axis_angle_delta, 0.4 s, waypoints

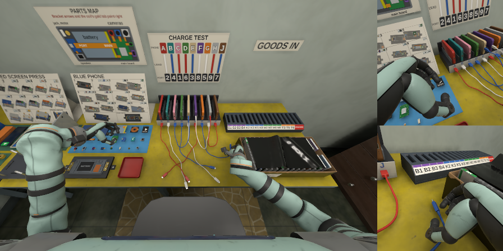R 411 -217 833, 48 31 -82, 56 -83 1, 14, tips 14 21 91, 14 58 92, 5 36 62. L 378 285 1012, 3 -57 -82, -100 -4 0, 14, tips 14 -21 91, 14 -58 91, 6 -37 62. Base. Head 0 49. Camera 97 0 1442, 62 0 -79, 0 -100 0

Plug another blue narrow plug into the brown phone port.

right position: 1.3 -0.2 -0.3; rotation: -0.18 -0.10 -0.98 17.6; gripper: 0.3; thumb: 0.0 0.6 -0.2; index: 0.1 -0.6 -0.2; middle: 0.0 0.0 -0.1
left position: 0.0 0.0 0.0; rotation: -0.92 0.40 0.00 0.1; gripper: 1.5; thumb: 0.0 0.0 0.0; index: 0.0 0.0 0.0; middle: 0.0 0.0 0.0
base: 0.0 0.0 0.0
